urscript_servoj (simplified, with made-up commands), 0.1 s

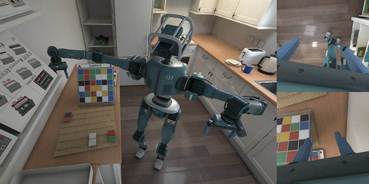R joints 116 80 -99 49 -99 106 -76, 345 -706 286, -2 0 -100, 68 -73 -1, 57. L joints 125 97 -97 128 -75 114 -125, 271 401 295, 0 0 -100, 34 -94 0, 110. Torso joints 473. Base. Camera 834 239 876, -69 -38 -62, -51 86 4
right: servoj([2.0307, 1.3989, -1.7357, 0.8507, -1.7209, 1.8518, -1.3243])
right: rq_move(123)
left: servoj([2.1797, 1.6907, -1.6915, 2.2352, -1.3144, 1.9951, -2.1875])
left: rq_move(0)
set_torso([0.473])
set_base([0.000, 0.000, 0.0000])

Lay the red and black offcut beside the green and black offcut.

right: servoj([1.9000, 1.4611, -1.7612, 0.9323, -1.6324, 1.7099, -1.3191])
set_base([0.000, 0.000, -0.0001])
